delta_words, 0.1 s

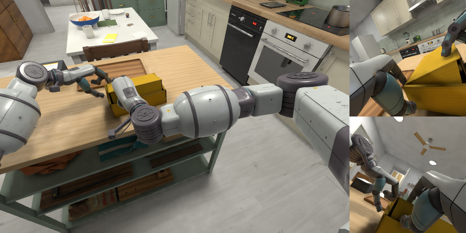R -212 405 507, -40 64 65, -26 -76 59, 17, tips 22 33 152, 22 87 154, 8 54 88. L -316 455 608, 42 88 23, -47 43 -77, 25, tips 22 -26 153, 22 -89 154, 8 -54 93. Base. Camera 515, 0 72 69, 100 0 0

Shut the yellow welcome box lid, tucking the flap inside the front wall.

R right 3 down 7 near 6 tipnear 9 tipright 3 close 4t500502500i500497500m500500499 L right 0 tipaway 0 close 1t500500500i500502500m499500500 B500500500
